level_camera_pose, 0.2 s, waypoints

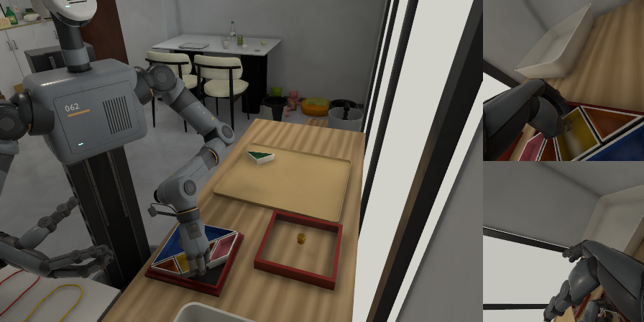R -284 393 407, 76 -17 62, 64 39 -67, 96, tips 17 -13 122, 29 106 123, 6 107 125, -18 107 121. L -151 724 587, -4 100 -1, -45 -1 89, 17, tips 17 -30 124, 25 -64 125, 6 -64 124, -13 -41 62. Base. Camera 766, -1 54 84, 100 2 0
R429598352576483562564539433096t500500500i500500500m500500500r500500500 L462681397496600499455499589017t500500500i500500500m500500500r500500500 B500500500

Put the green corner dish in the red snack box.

L462681397496600499455499589018m500499500r500501505
